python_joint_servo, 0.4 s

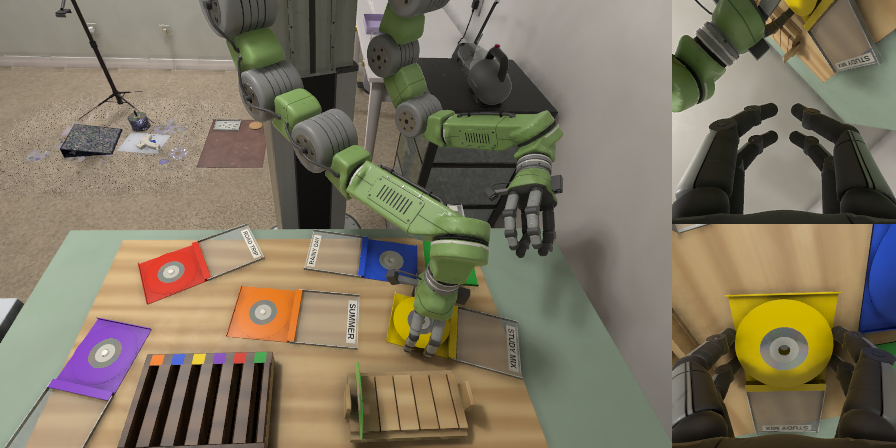R joints -19 30 39 26 39 -117 -84, 611 -14 20, 0 0 -100, -79 61 0, 105, tips 19 -60 147, 18 60 147, -18 60 147, -18 -59 147. L joints 17 -17 50 83 81 -82 -71, 617 156 196, 75 -59 -30, 24 66 -71, 14, tips 18 15 147, 18 -15 147, -18 -15 146, -18 15 147. Torso joints 648. Base. Camera 832 -314 662, -61 28 -75, 38 93 4
right.servo_j([-0.334, 0.519, 0.682, 0.461, 0.682, -2.043, -1.468])
right.gripper.move(0.105)
right.move_thumb(0.019, -0.060, 0.147)
right.move_index(0.018, 0.060, 0.147)
right.move_middle(-0.018, 0.060, 0.147)
right.move_ring(-0.018, -0.059, 0.147)
left.servo_j([0.298, -0.293, 0.867, 1.449, 1.409, -1.430, -1.242])
left.gripper.move(0.014)
left.move_thumb(0.018, 0.015, 0.147)
left.move_index(0.018, -0.015, 0.147)
left.move_middle(-0.018, -0.015, 0.146)
left.move_ring(-0.018, 0.015, 0.147)
torso.move(0.648)
base.move(0.000, 0.000, 0.000)

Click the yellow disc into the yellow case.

right.servo_j([-0.335, 0.518, 0.682, 0.462, 0.680, -2.042, -1.468])
right.gripper.move(0.111)
right.move_thumb(0.019, -0.064, 0.147)
right.move_index(0.018, 0.063, 0.147)
right.move_middle(-0.018, 0.065, 0.147)
right.move_ring(-0.018, -0.064, 0.147)
left.move_thumb(0.018, 0.015, 0.146)
left.move_index(0.018, -0.015, 0.146)
left.move_ring(-0.018, 0.014, 0.146)
